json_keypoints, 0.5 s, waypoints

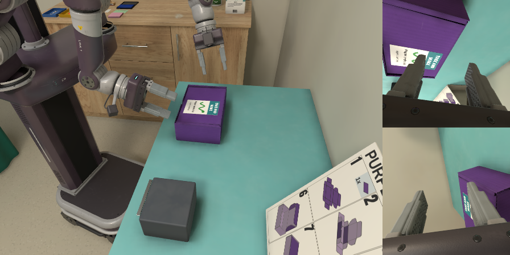R 483 -41 163, 90 23 -37, -35 -9 -93, 60. L 527 202 163, 36 -33 -87, 88 42 20, 60. Base. Camera 810 -546 599, -34 67 -66, 90 42 -4
{"right": {"points": [374.5, -69.4, 207.3, 496.8, -37.7, 200.8, 468.3, -44.9, 126.0]}, "left": {"points": [483.4, 241.3, 268.1, 561.8, 218.5, 171.5, 491.3, 184.7, 155.3]}, "base": [0.0, 0.0, 0.000]}

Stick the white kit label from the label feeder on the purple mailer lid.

{"right": {"points": [386.8, -124.9, 220.0, 509.5, -94.1, 216.6, 482.7, -100.2, 141.2]}, "left": {"points": [441.4, 295.6, 303.5, 510.9, 293.7, 197.8, 445.7, 249.3, 185.9]}, "base": [0.1, 0.0, 0.000]}
